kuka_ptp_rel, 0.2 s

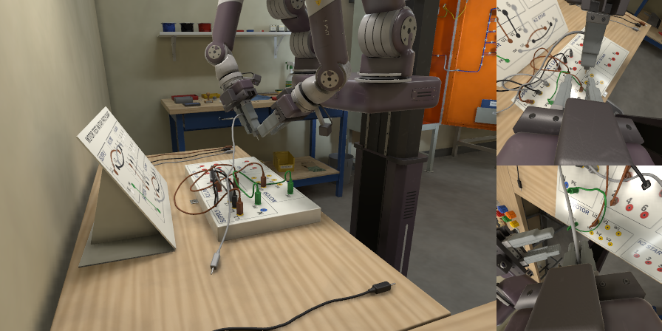R joints -19 44 -1 118 54 39 -60, 346 34 1029, -27 45 -85, 43 -73 -52, 12. L joints 17 24 40 133 -64 -57 -23, 325 95 1034, 41 -66 -63, -87 -49 -6, 30. Torso joints 836. Base. Camera 635 876 1210, -29 -90 -31, -95 32 -3

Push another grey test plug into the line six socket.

R: PTP_REL {A1 -1.65, A2 0.34, A3 -0.58, A4 0.03, A5 -10.95, A6 -8.77, A7 10.78}
R: GRIP(0.0)
L: PTP_REL {A1 0.28, A2 -4.52, A3 -2.64, A4 -0.35, A5 1.40, A6 9.69, A7 -4.79}
